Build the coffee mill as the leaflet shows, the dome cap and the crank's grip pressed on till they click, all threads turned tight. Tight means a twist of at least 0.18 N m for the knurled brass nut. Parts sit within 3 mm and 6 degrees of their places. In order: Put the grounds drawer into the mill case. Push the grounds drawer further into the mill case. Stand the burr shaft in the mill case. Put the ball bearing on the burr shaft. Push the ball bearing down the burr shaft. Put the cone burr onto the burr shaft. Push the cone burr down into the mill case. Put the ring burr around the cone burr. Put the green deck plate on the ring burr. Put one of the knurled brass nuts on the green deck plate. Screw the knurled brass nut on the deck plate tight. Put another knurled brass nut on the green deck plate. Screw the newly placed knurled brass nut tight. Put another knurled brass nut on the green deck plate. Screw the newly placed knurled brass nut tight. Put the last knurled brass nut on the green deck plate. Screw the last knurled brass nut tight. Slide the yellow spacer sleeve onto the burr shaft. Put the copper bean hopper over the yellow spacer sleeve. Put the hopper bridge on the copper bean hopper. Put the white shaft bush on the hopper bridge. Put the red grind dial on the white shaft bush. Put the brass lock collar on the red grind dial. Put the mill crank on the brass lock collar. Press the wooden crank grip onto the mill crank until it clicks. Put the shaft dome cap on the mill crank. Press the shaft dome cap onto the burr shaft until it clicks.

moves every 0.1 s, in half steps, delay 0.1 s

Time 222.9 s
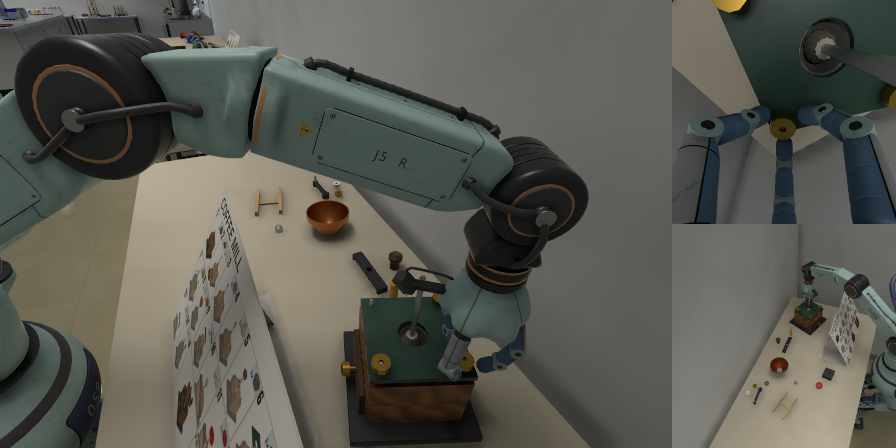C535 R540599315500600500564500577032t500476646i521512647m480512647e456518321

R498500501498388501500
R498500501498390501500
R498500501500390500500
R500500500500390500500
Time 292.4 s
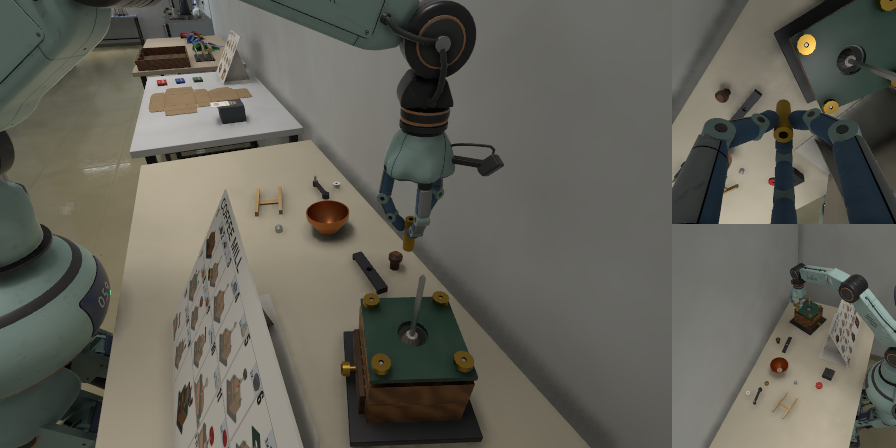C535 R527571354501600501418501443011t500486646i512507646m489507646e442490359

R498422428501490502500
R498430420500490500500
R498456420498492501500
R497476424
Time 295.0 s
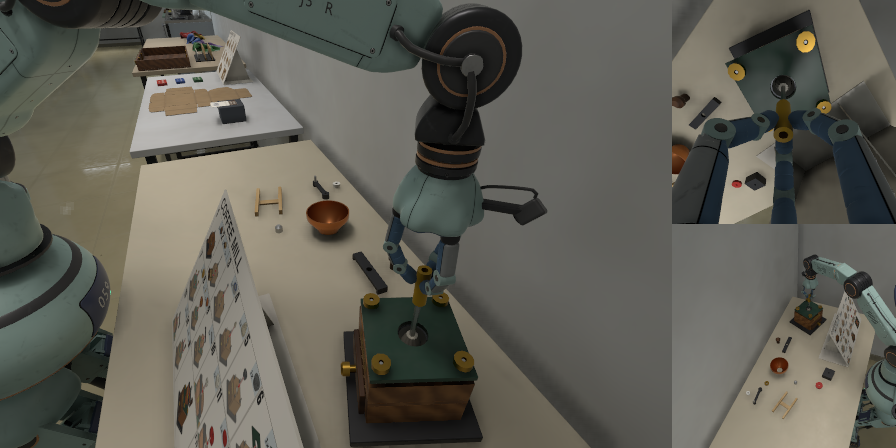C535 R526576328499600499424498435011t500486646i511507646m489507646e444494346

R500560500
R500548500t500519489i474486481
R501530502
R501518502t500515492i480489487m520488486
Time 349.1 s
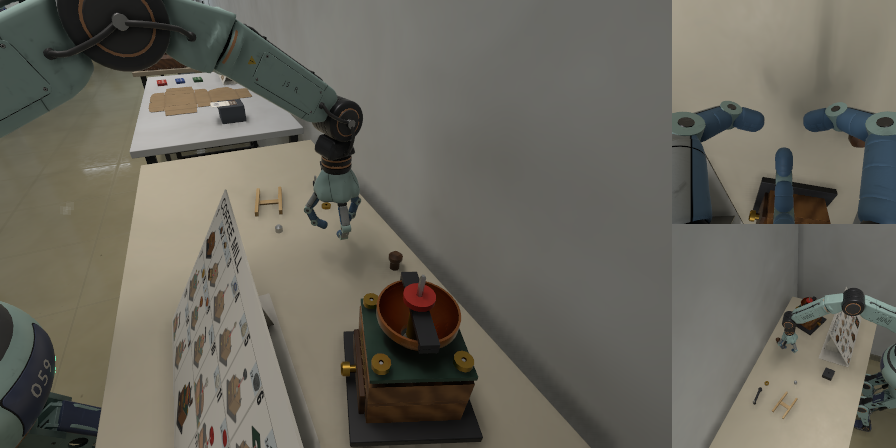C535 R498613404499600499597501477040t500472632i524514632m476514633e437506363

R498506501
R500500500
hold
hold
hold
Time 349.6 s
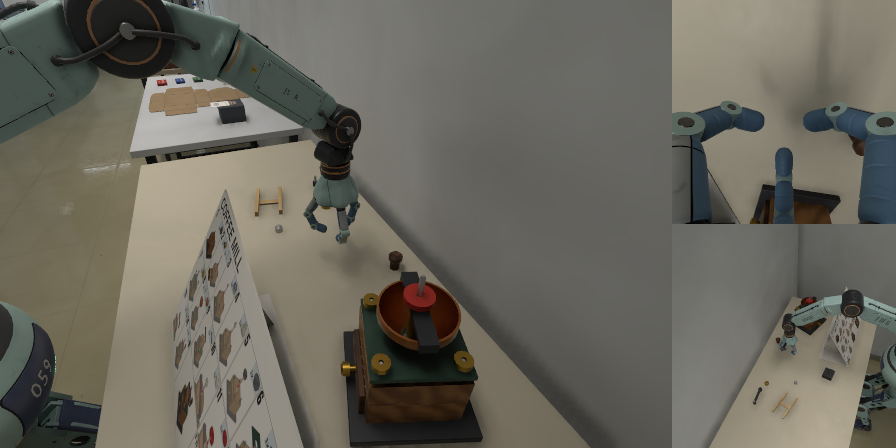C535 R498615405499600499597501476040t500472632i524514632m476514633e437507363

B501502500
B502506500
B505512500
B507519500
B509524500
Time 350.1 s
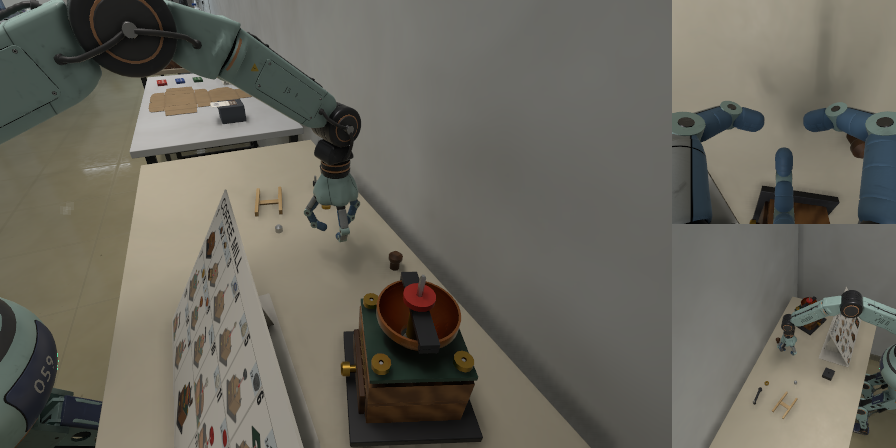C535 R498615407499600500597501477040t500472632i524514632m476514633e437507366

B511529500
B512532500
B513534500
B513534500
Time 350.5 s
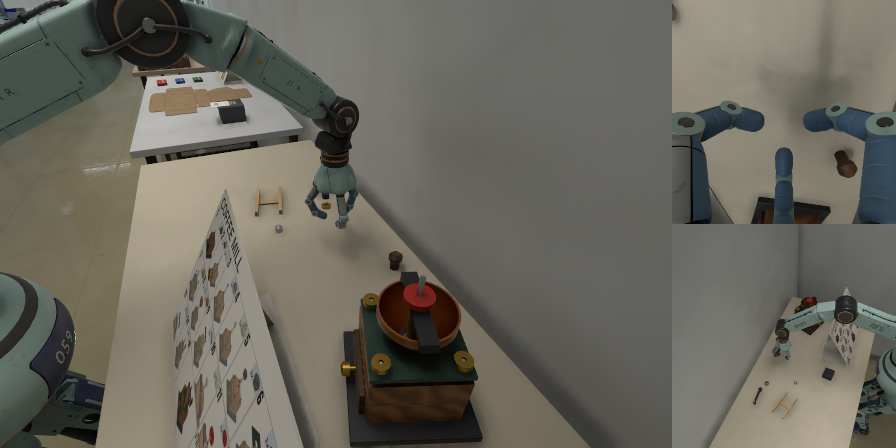C535 R498615420499600500597501477040t500472632i524514632m476514633e437507379

B513533500
B512532500
B511528501
B509523501
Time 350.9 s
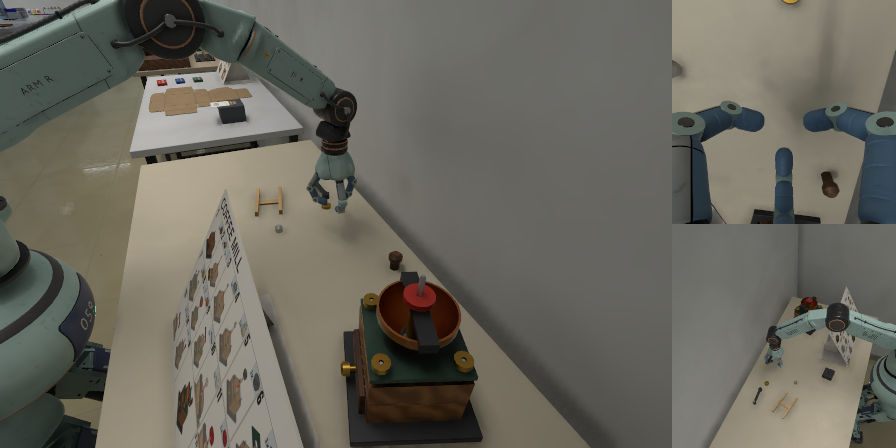C535 R497615436499600499597501477040t500472632i524514632m476514633e437507394

B507518500
B504511499
B502505500
hold
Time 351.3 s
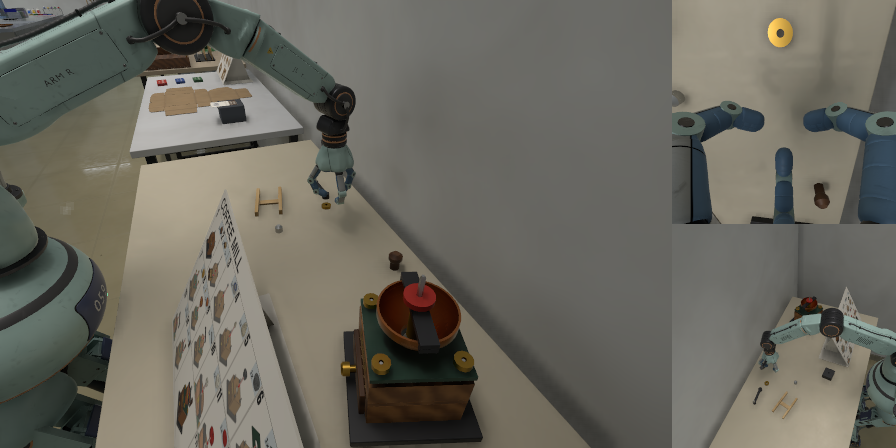C535 R497615445499600499597501477040t500472632i524514632m476514633e436507403

hold
hold
hold
R496486516
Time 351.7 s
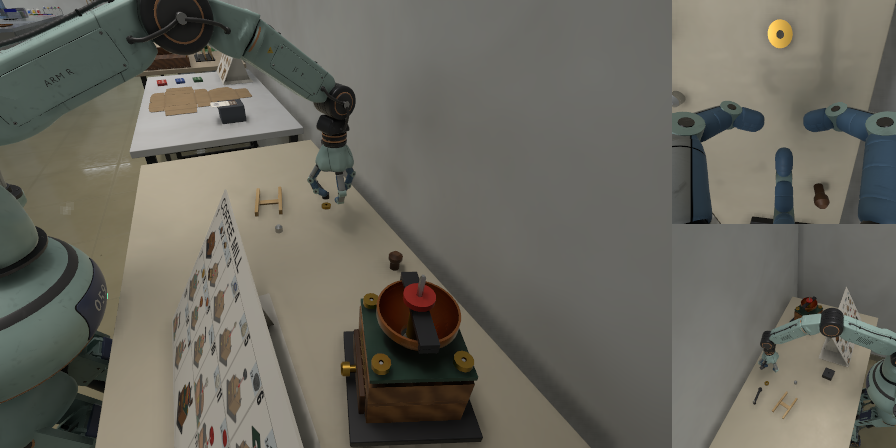C535 R497615445499600500597501477040t500472632i524514632m476514633e436507403

R489476532
R479496558
R475528572
R478554567
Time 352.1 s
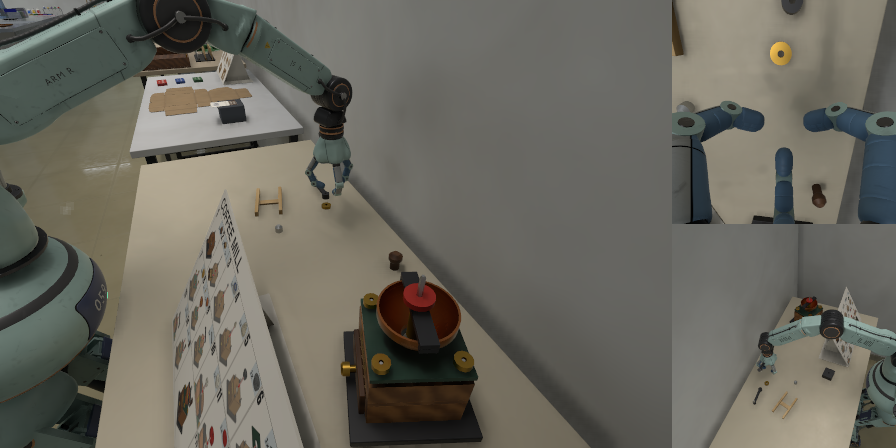C535 R495613452499600500597501477040t500472632i524514632m476514633e435508407

R483564549
R489556526
R495538512
R499520504
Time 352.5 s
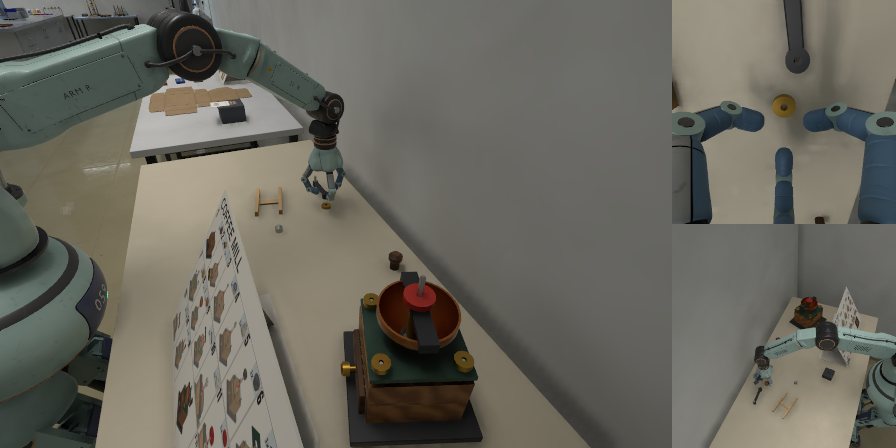C535 R491625463499600499597501477040t500472632i524514632m476514633e434520414

hold
hold
hold
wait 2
R499500498
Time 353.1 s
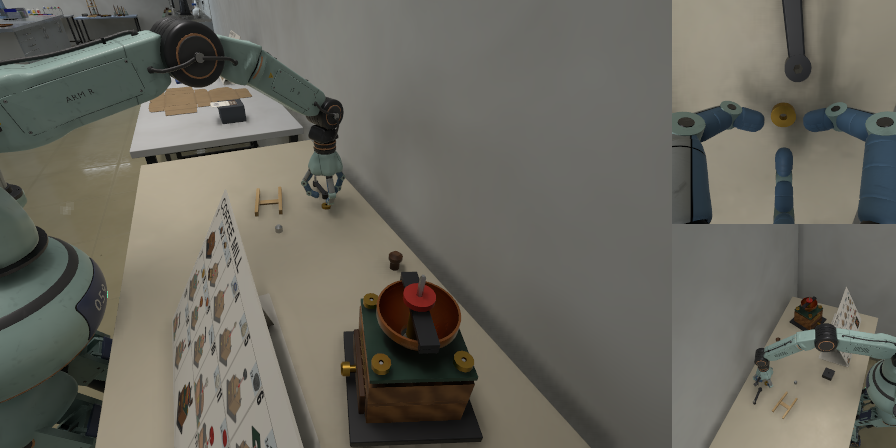C535 R491627464499600499597501477040t500472632i524514632m476514633e434522414

hold
hold
hold
R500520500
R500536500499502498500
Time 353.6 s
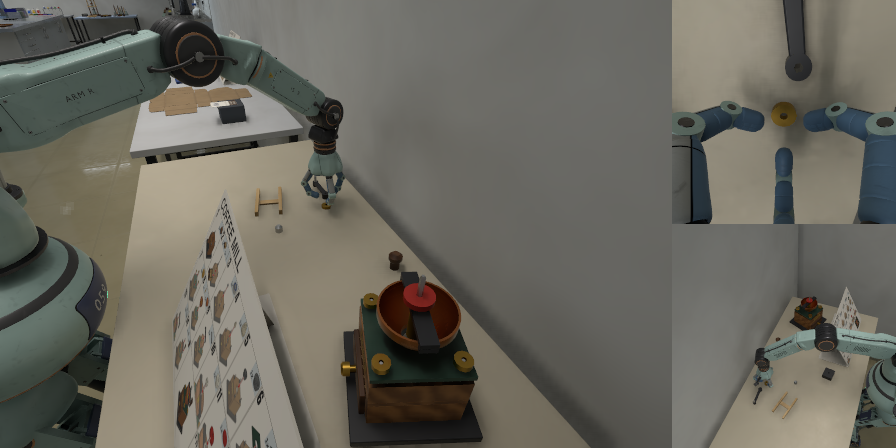C535 R491627464499600499597501477040t500472632i524514632m476514633e434521414

R502538499
R502528499t500505500i496498500m504497500
R500518500
Ri496497500m505498500
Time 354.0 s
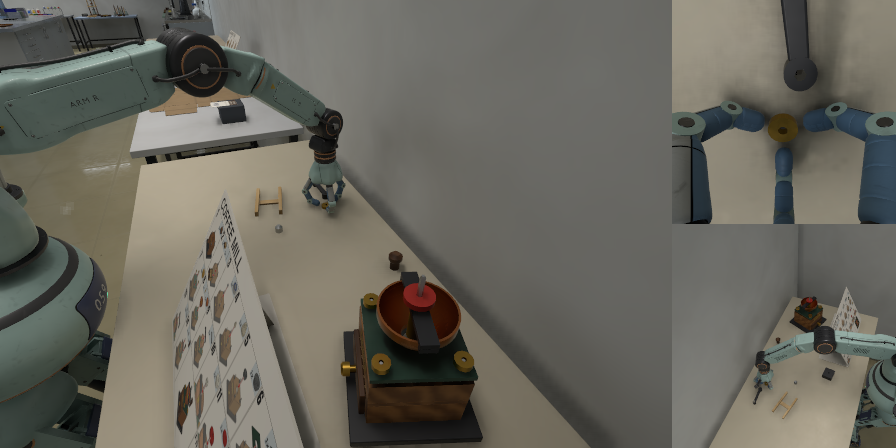C535 R491634463500600499597500476039t500473632i524514633m476514633e435526415

R498504501t500503500i496498500m504498500
Ri496498500m504498500
Rt500503501i496498501m504498501
Rt500503501i496498501m504498501
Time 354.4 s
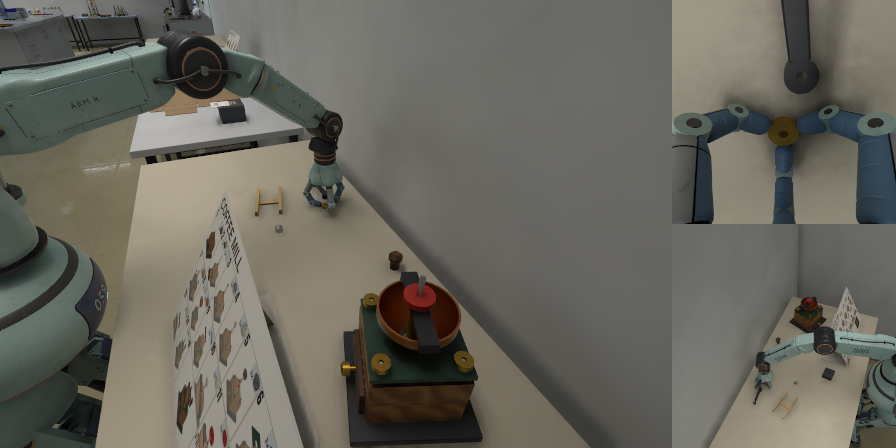C535 R491635464500600499597500476027t500478632i519511632m482511632e435527415

Rt500499500i499499500m501499500
Rt500502498i496497497m504498497
Rt500504496i493496494m507496494
Rt500506497i492495495m508496495
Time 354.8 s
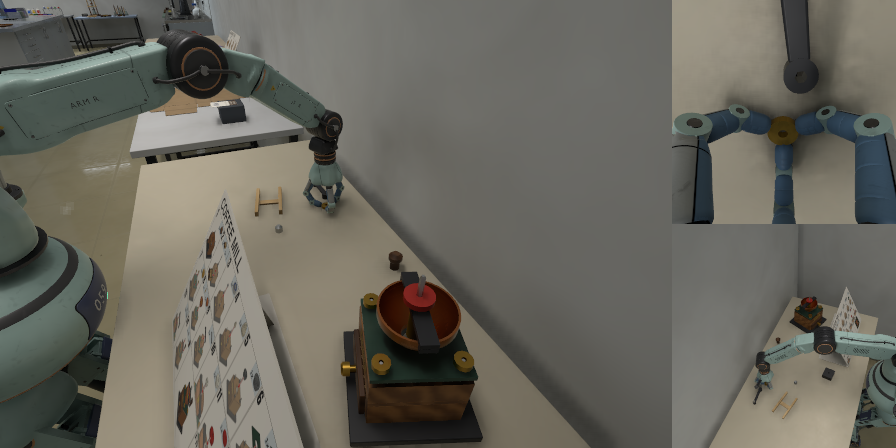C535 R491635464500600499597500476025t500478633i517510633m483510633e435527415

R499498498
R501480496
R504458491m506496496
R511438472
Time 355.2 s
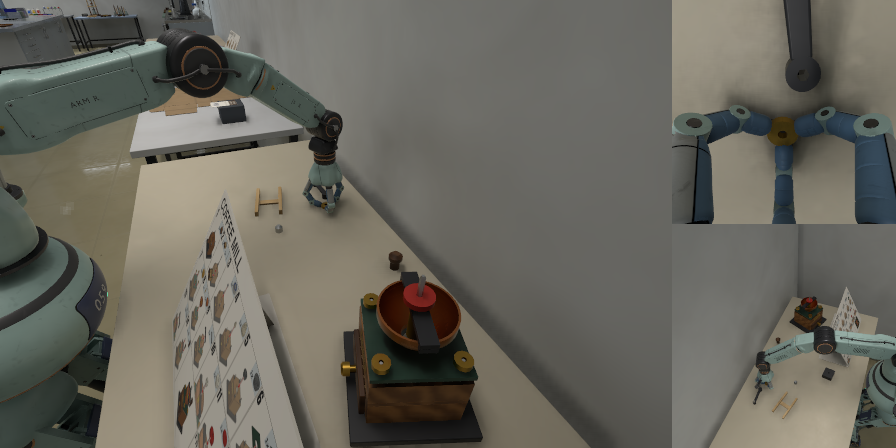C535 R491634463500600499597500476023t500479632i516510631m485509631e435525415

R516426447
R520426432
R522430423501498502500
R523436421
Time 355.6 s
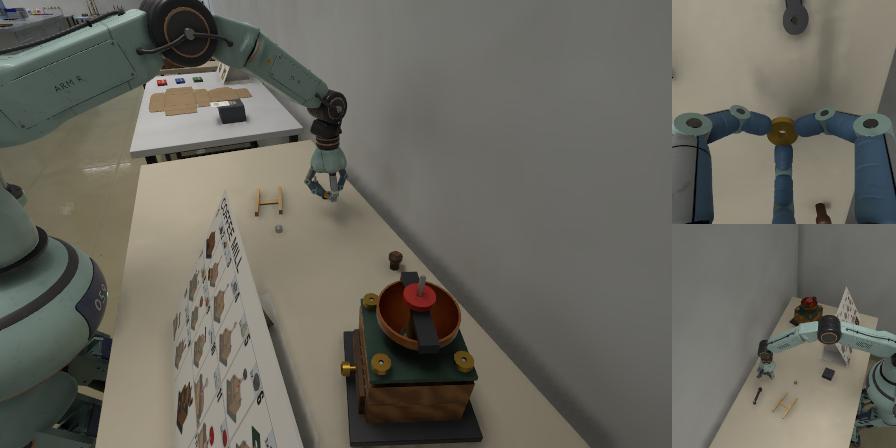C535 R494619453500600500597499476023t500479632i516510631m484509631e435511408

R522438419
R522440417498500501500
R524442416
R523444414
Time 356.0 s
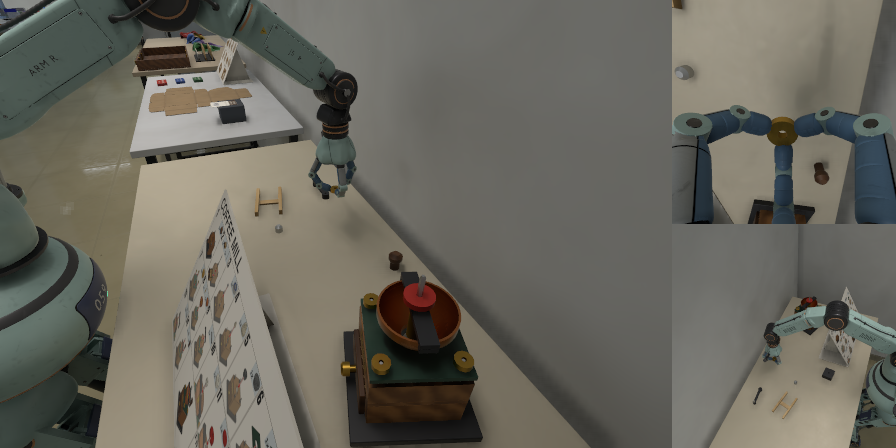C535 R499605435500600500597500477023t500479632i516510631m484509631e435497397

R523446412498498501500
R523446412
R523448412
R524450410
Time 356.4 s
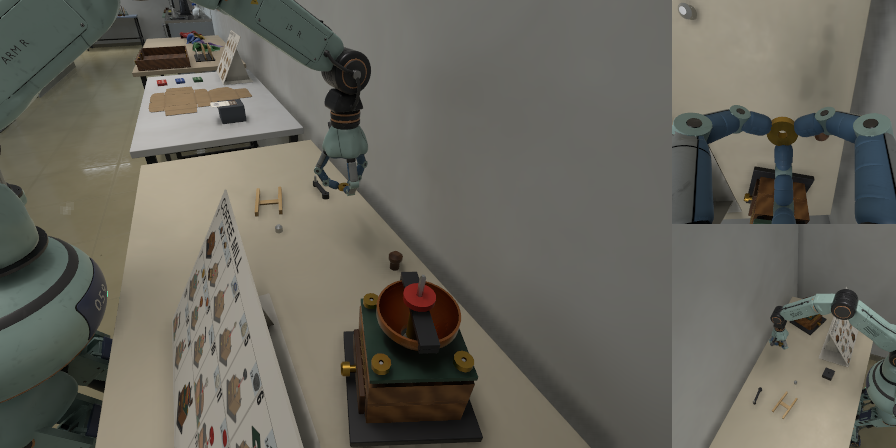C535 R504593416500600500597500478023t500479632i516510631m484509631e434488386

R524450410
R523452408t500505497i494494496m506497497
R524454410
R523456408498498501500
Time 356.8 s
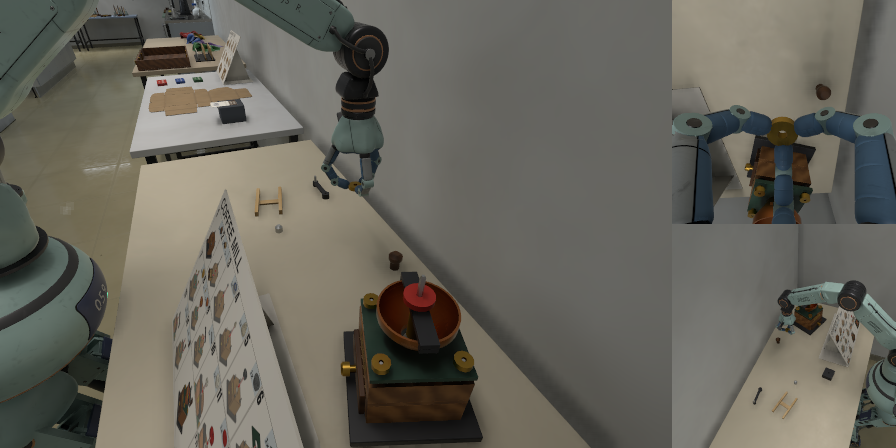C535 R509582396500600500597500478023t500479632i516510631m484509631e433482376

R523456408
R523458408
R525460405
R524464404
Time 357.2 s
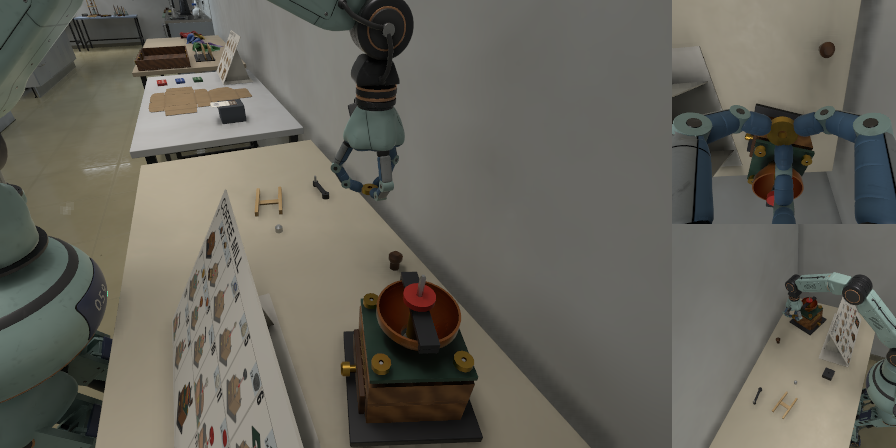C535 R514572376500600500598500479023t500479632i517509631m484509631e433480367

R524466402
R524470404
R526472401
R525480399498498499500
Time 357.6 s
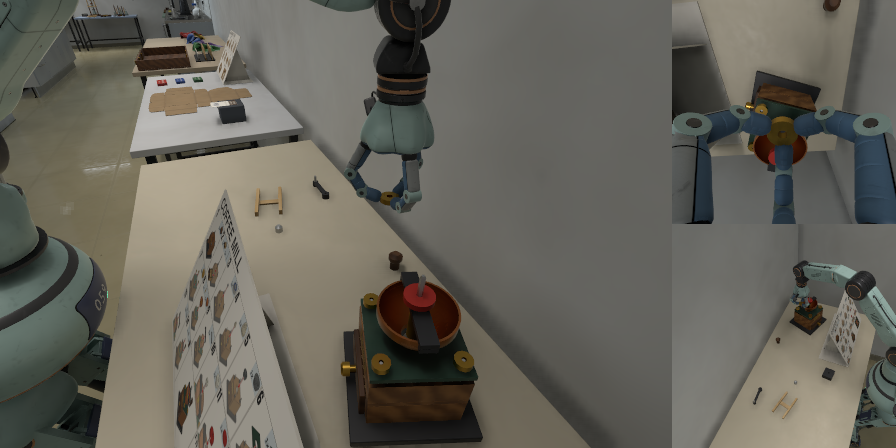C535 R520565355500600500598500478023t500479632i517509631m484509631e435482358

R524490402
R520506411
R518520426500500500500
R511526453
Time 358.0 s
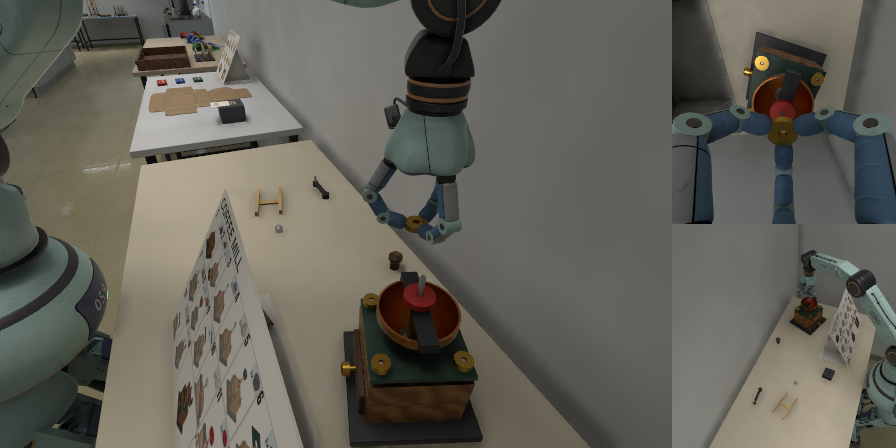C535 R525563334500600499598500479023t500479632i517509631m484509631e439488348

R505528476
R502516493
R500506500
hold
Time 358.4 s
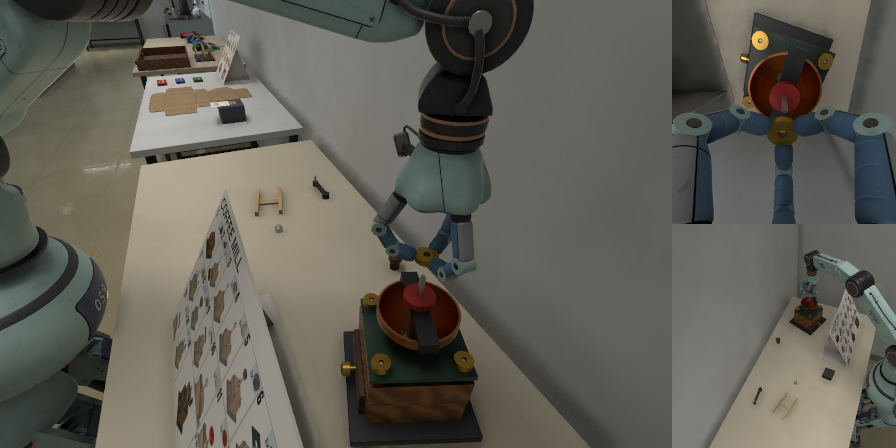C535 R526568327500600499598500479023t500479632i517509631m484509631e442492345

hold
R502512501
R503524503498500501500
R501530504
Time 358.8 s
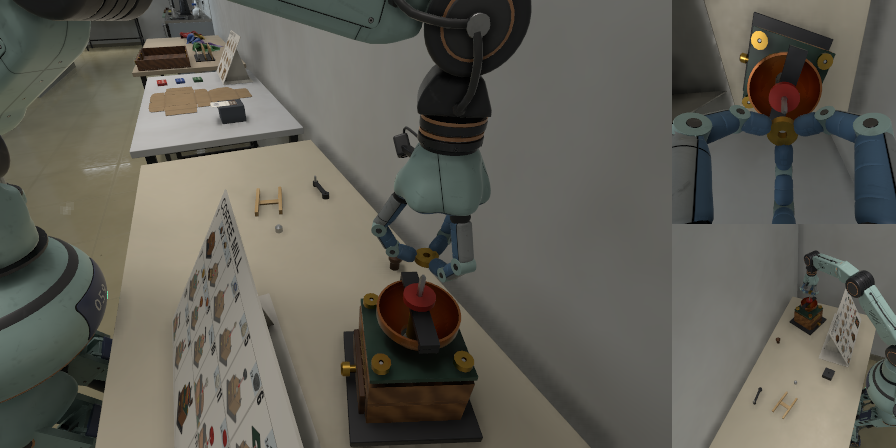C535 R526569327500600499598500479023t500479632i517509631m484509631e442492345

R501528502m505496497
R500522500
R500516500
R500514500
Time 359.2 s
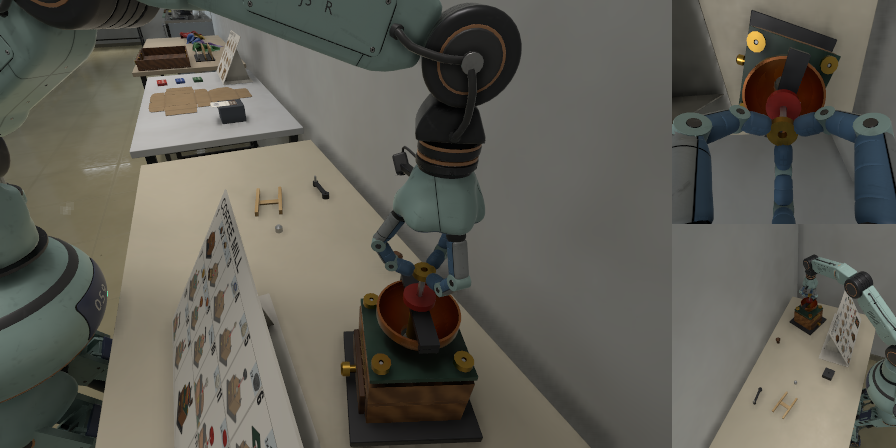C535 R527574327500600498598500479023t500479632i517509631m484508631e443494345

R500512500
hold
hold
hold
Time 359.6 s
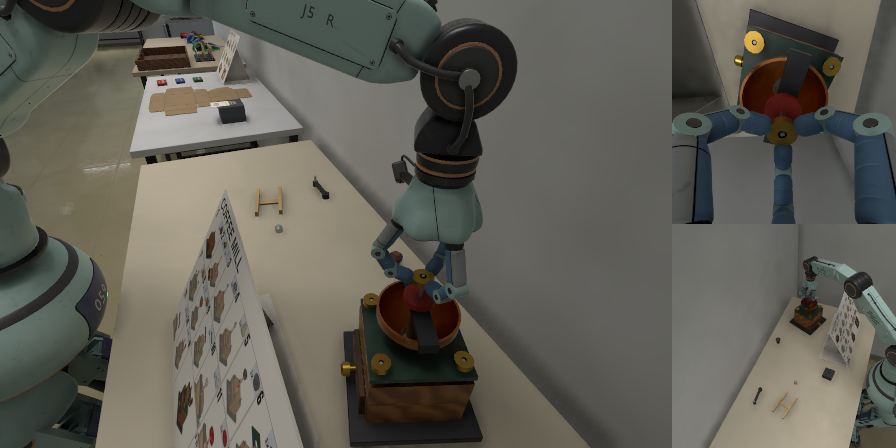C535 R527577327500600498598500479023t500479632i517509631m484508631e443494345

R500512500504500501500
R501522502507500502500
R500524500
R500520500502500499500
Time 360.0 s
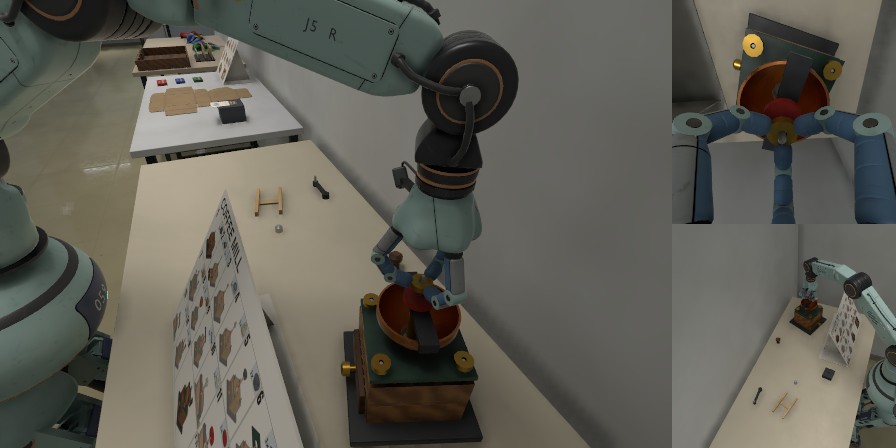C535 R527580328499600501598501479023t500479632i517509631m484508631e444496344

R500514500502500499500
R500512500t500504498i495496497m504497498
Rt500501499i498499499m502499499
Rt500499500i501500500m499501500
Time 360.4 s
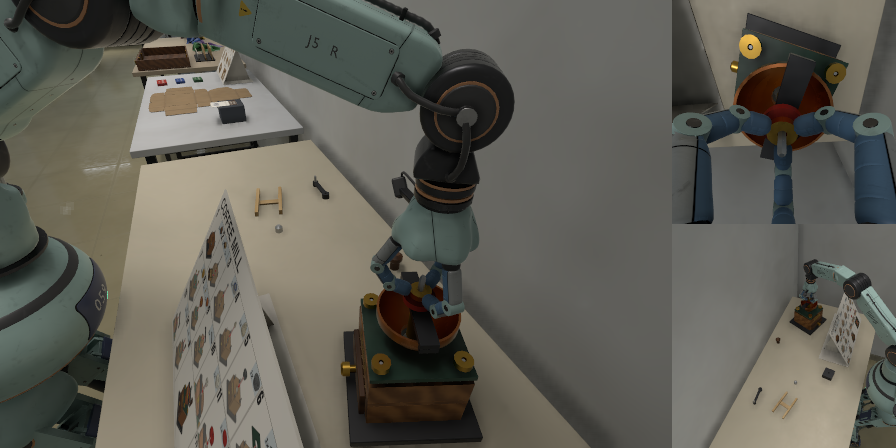C535 R527583328499600502598501479023t500478632i517509631m484508632e445497344

Rt500497500i503501500m497502500
R500500500t500495500i504502500m496503500
Rt500493500i507504500m493504500
Rt500497501i505504501
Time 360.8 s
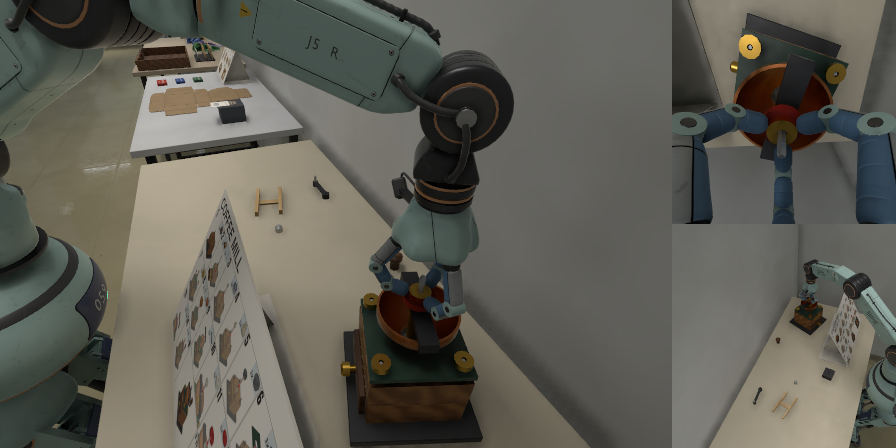C535 R527583328499600502598501479031t500474632i520511632m481511632e445497344

hold
R500498500
R500490500m500501501
R500482500
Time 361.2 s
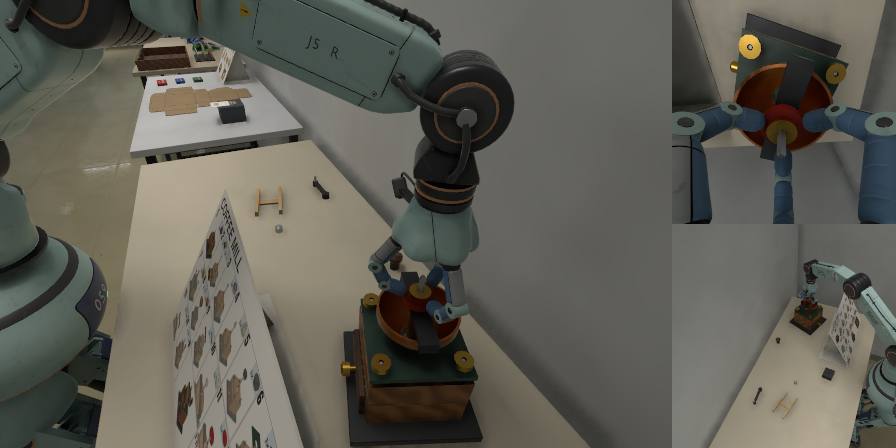C535 R527583328499600502598501479040t500472633i524514633m476513632e445497344

R500478500
R500478500
R500486500
hold
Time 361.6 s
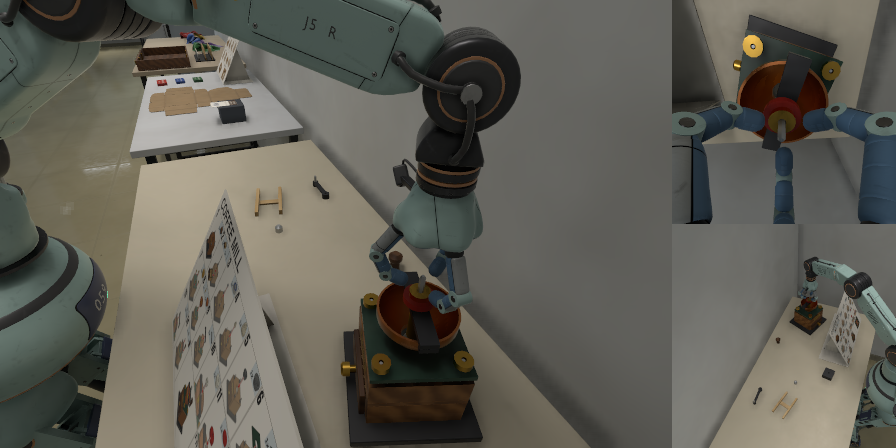C535 R527578328499600502598501479040t500472633i524514633m476514633e444496344

hold
Rm499500500
Rt500494505i506503505m494503505
Rt500479513i520511514m480512514
Rt500463515i532518515m469518515
Rt500455507i536521508m464521508
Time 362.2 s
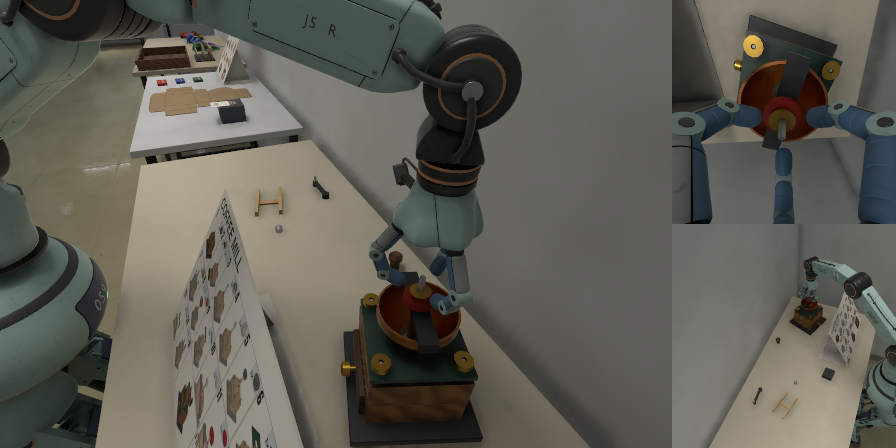C535 R527578328499600502598501479056t500464639i531518639m469518640e444496344

Rt500467500i528517500m472516500
Rt500483498
Rm493504498
hold
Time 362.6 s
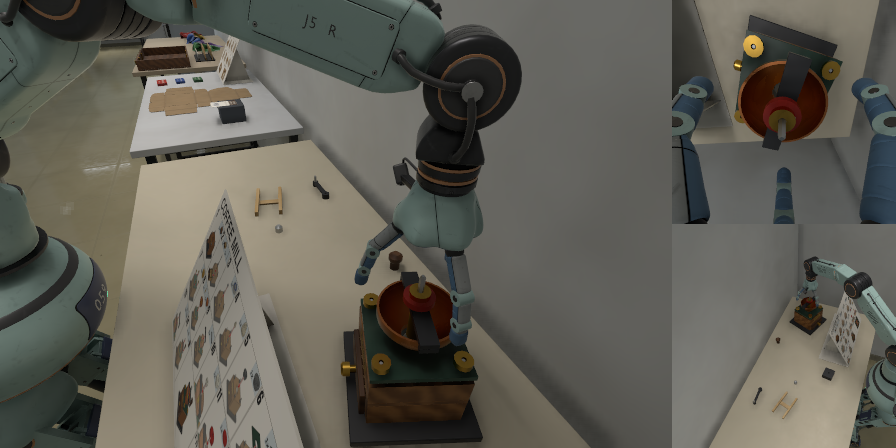C535 R527578328499600502598501479140t500421647i567539647m433538648e444496344

Ri501500500
R500496500500498500500
R498480509500492500500
R496462522500484500500
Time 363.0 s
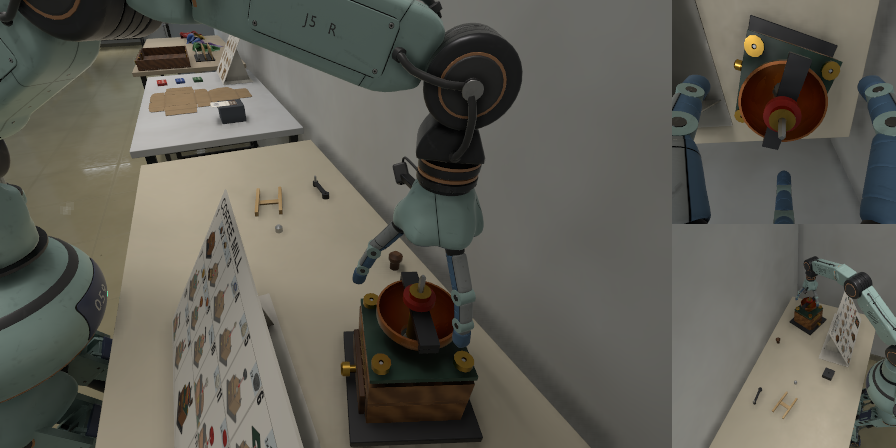C535 R526577328499600502598501481142t500418647i571541646m429541646e444496344

R490456553499472498500
R484460582499462498500
R479472600500452500500
R475488607502446499500t500506500i494497500m505497500
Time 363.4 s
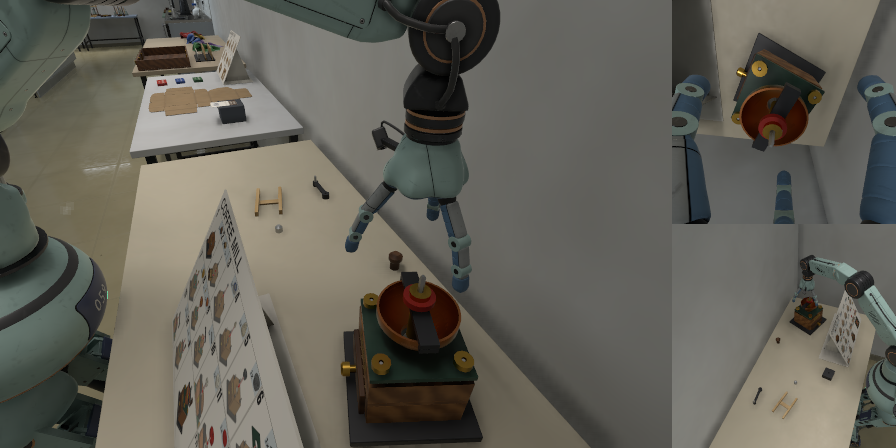C535 R524569341500600502600500505142t500418647i571541646m429541646e440489350

R472500604501442498500t500512500i489494500m511494500
R470506606499438498500t500511500i490494500m510494500
R471510608499434498500t500509500i490494500m510494500
R470516606502430499500t500506500i490494500m510494500
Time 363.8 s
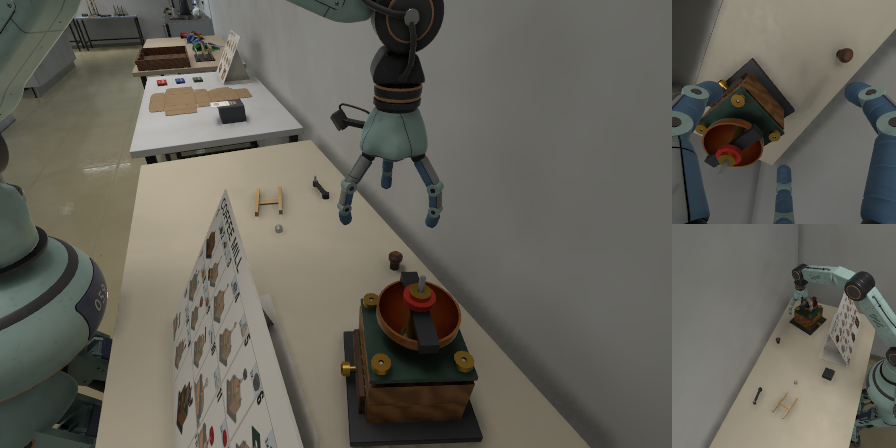C535 R518569365500600501588499548123t500430647i560535647m440535647e435482360

R471518602502428499500t500505500i490494500m510494500
R471522600499426498500t500505500i490494500m510494500
R471522596499428498500t500507499i490494500m510494500
R473524593501428498500t500508499i490494500m510494500
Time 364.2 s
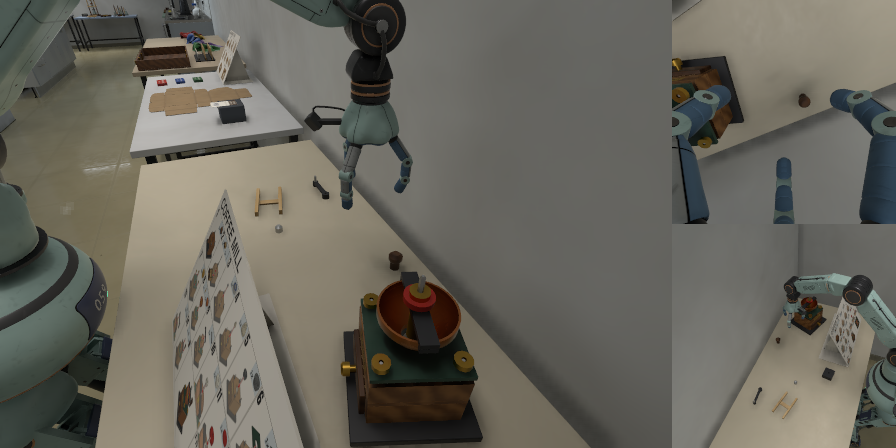C535 R511573387501600502549498587100t500437647i548528647m452528647e431479370

R472526591501428498500t500509500i490494500m510494500
R472526591499428498500t500509500i490494500m510494500
R474526591499428498500t500509500i490494500m511494500
R474530589499428498500t500508500i489494500m511494500
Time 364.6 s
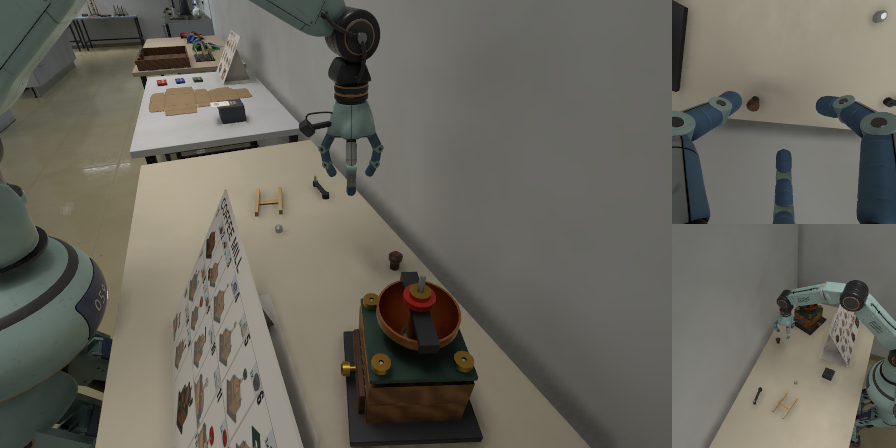C535 R505579407501600502496498600073t500449647i536521647m464521647e430480379

R474532589499428498500t500512500i489494500m511494500
R472534591499426496500t500512500i494497500m505497500
R472534591499426496500t500512500i495497500m505497500
R473536593499426498500t500512500i497498500
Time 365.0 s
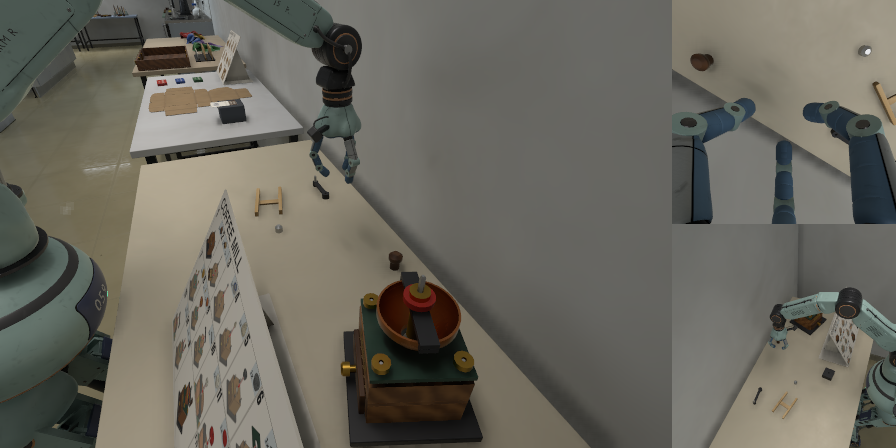C535 R499586427502600501444500583048t500462647i525515647m474515647e429484388

R473540593499428498500t500501500i497498499m503498499
R473542593499428498500t500504498i492495497m508495497
R471546596499428498500t500502499i498499499m502499499
R473548595499432496500t500507498i495497498m505497498
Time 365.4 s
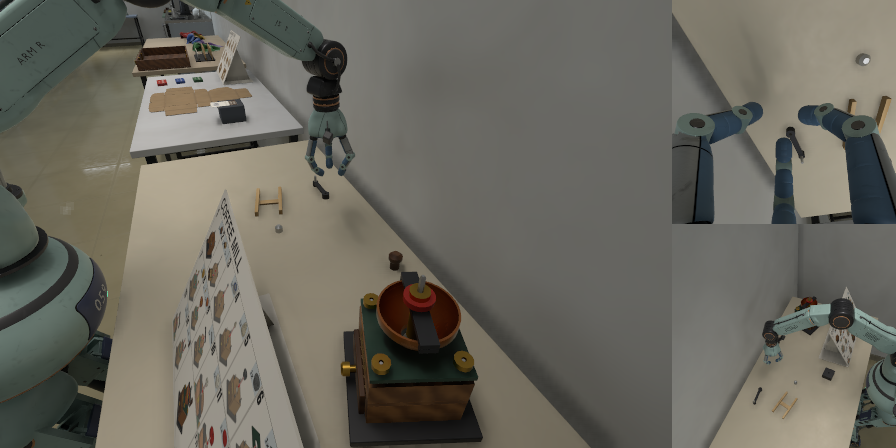C535 R493595447502600502409501540035t500469646i520511645m480511645e429491399

R475550595501434496500t500509498i492495497m508495497
R475552595499438498500t500510497i489494495m511494495
R476556590499444498500t500497502i504503502m496503502
R479560587499448498500t500496503i510506504m491506504
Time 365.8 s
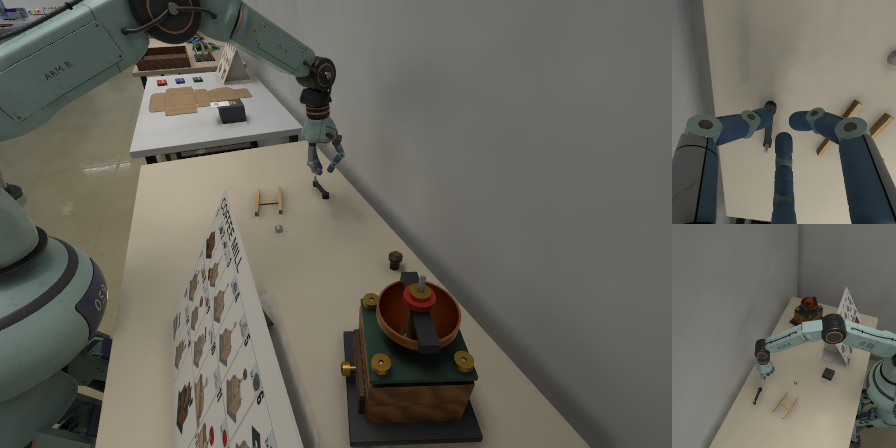C535 R488606468503600502400503493015t500479643i511507642m488507642e429504411

R483562578499454498500i510506504m490506504
R491560561501466498500
R495550539501476498500
R499538519501486498500
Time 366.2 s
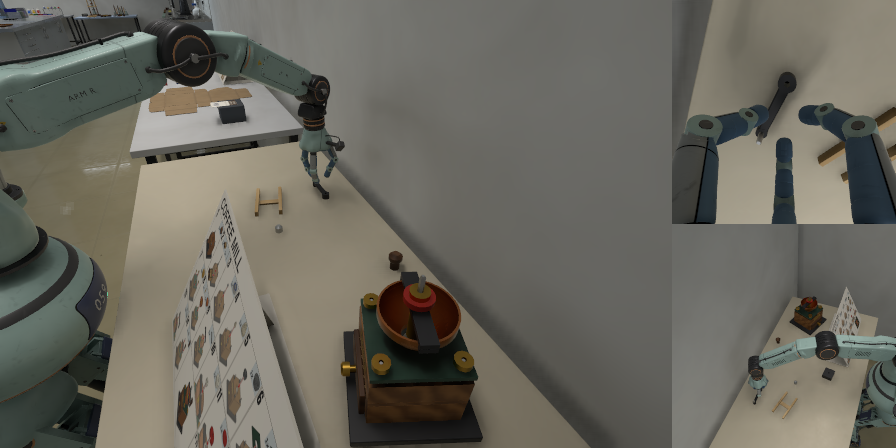C535 R485619483503600502407504463035t500474647i522513646m478513646e428523422

R500518508502494499500
R501508502
hold
hold
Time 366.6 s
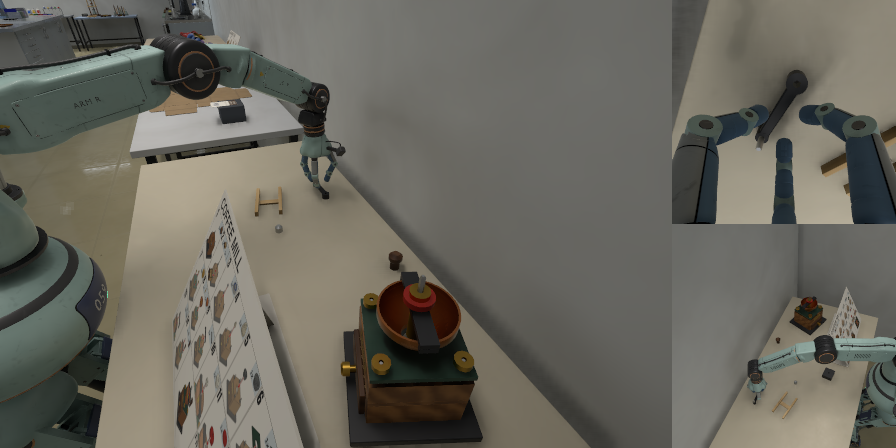C535 R485623485503600503409504458035t500474647i522513646m478513646e428529423

R502510499
R502522499
R502530501
R502530501
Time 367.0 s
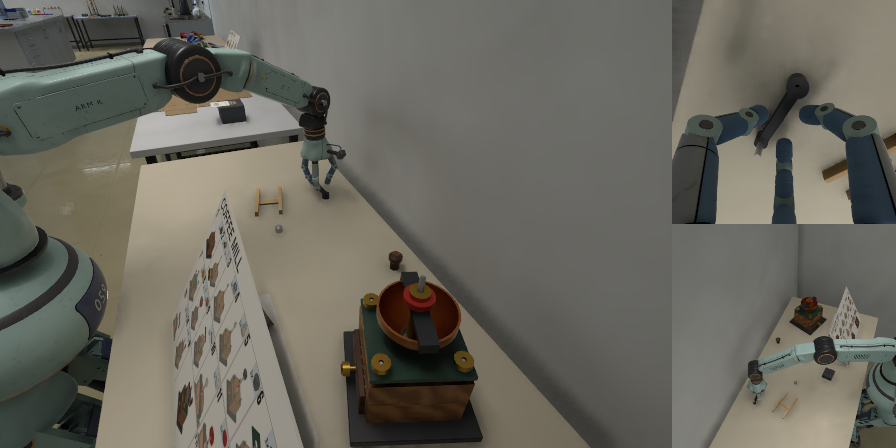C535 R485626485503600503409504459035t500474647i522513646m478513646e428531423

R502526501
R502518499
R500510500
R500504500
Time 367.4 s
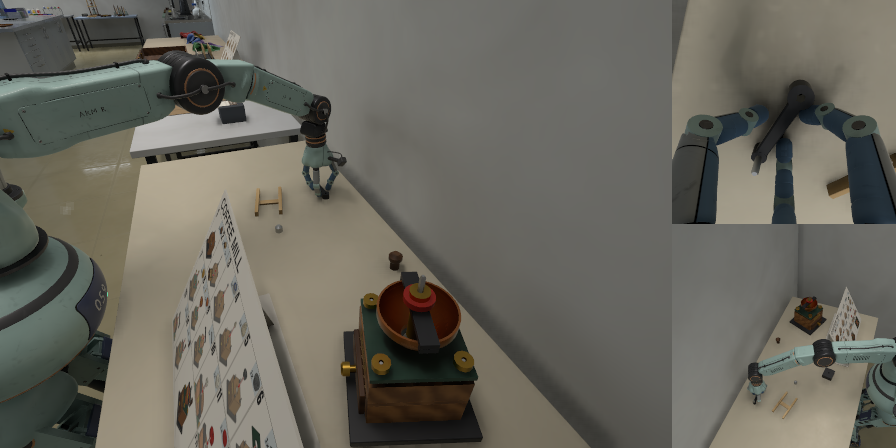C535 R485631485503600503409504459035t500474647i522513646m478513646e429536424

Rt500505500i497498500m504498500
hold
Rt500505500i497498500m504497500
Rt500505500i497498500m504497500
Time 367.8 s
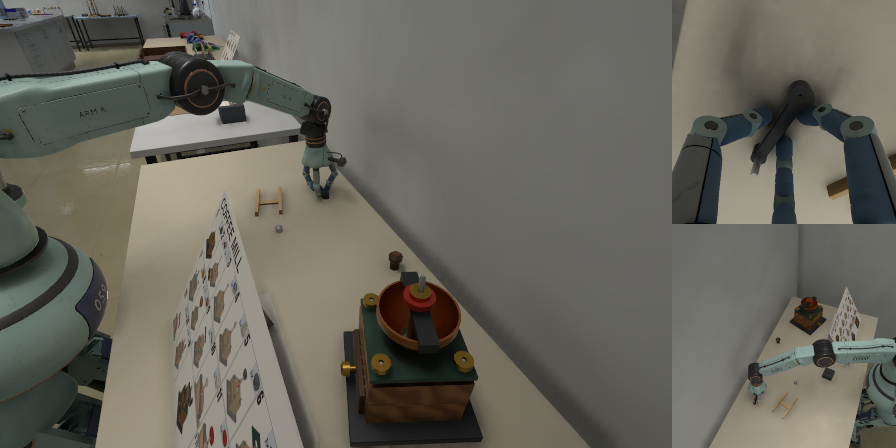C535 R485631485503600503409504459028t500479647i520511646m481511646e429537424

Rt500505500i497498500m504497500
Rt500505500i497498501m504498500
Rt500500499i497498501m499500500
Rt500500499i496498500m499500500
Ri495497500
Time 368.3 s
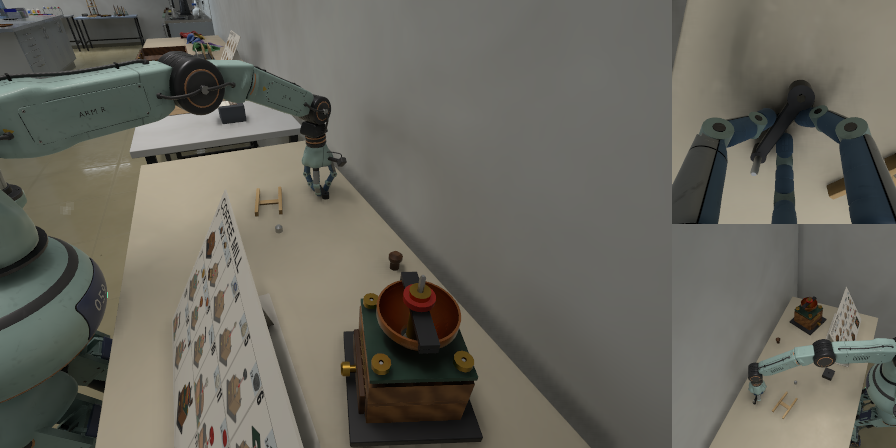C535 R485631485503600503409504459022t500482647i517510647m484510647e429537424

Ri495497500
Ri498498500
Rt500504499i497497498m505497498
Rt500507497i495496496m508495496
